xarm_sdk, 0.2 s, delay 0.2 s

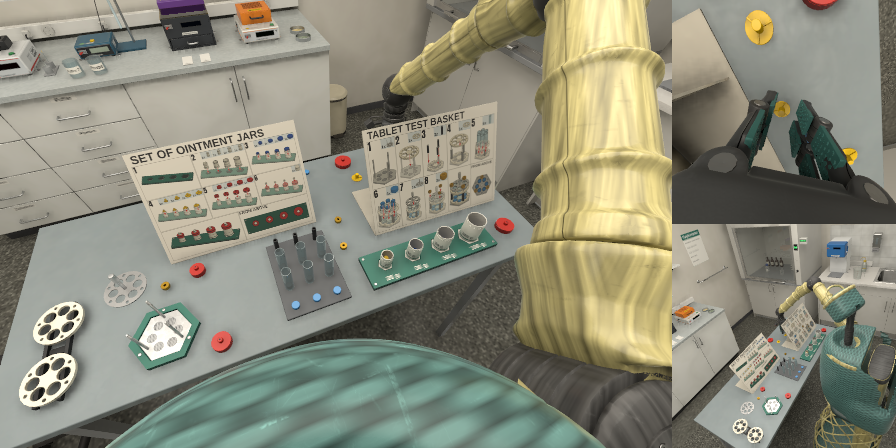R 830 -463 947, -1 0 -100, 80 -60 -1, 28. Base. Head -20 51. Camera 122 -27 1601, 59 -21 -78, -34 -94 0
arm.set_servo_cartesian([830.1, -462.7, 946.7, -179.5, 0.4, 53.5])
arm.set_gripper_position(212)
base.move(0.0, 0.0, 0.0)
head.move(-19.6, 51.3)

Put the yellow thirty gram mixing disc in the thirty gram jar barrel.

arm.set_servo_cartesian([829.5, -463.0, 937.0, -179.8, 0.2, 53.4])
base.move(0.0, 0.1, 0.0)
